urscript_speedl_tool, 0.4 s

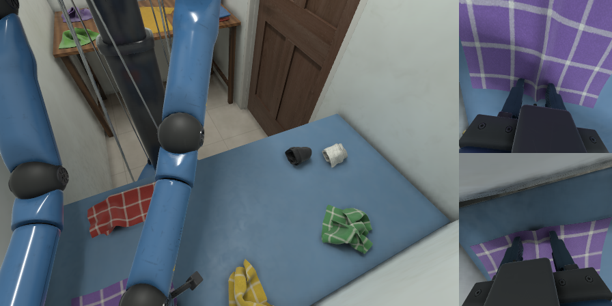R -323 681 -57, 0 100 0, -36 0 93, 49. L -132 681 25, 0 100 0, -41 0 91, 40. Base. Camera 1444, 2 79 61, 100 -2 0

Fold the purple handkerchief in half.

speedl(in_tool([0.000, 0.002, 0.000, 0.00, -0.01, 0.00]), a=5) # right
rq_move(165) # right
speedl(in_tool([-0.001, -0.001, 0.002, 0.00, 0.00, 0.00]), a=5) # left
rq_move(166) # left
set_base([0.000, 0.000, 0.000])
